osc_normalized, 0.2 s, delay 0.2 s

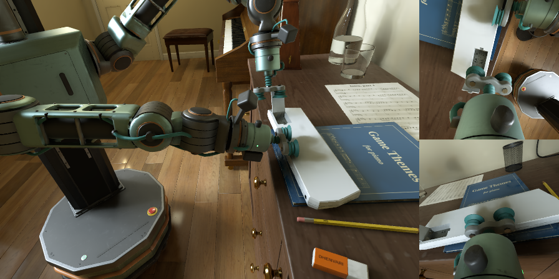R 722 311 505, 63 74 -24, 76 -65 -1, 40. L 605 377 536, 29 -19 -94, -64 -77 -4, 40. Camera 894 -29 782, -64 49 -59, 65 75 -8

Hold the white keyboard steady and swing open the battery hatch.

[-0.003, -0.004, 0.038, 0.000, 0.000, 0.000, -1.00, -0.020, -0.066, 0.171, -0.001, -0.017, 0.014, -1.00]
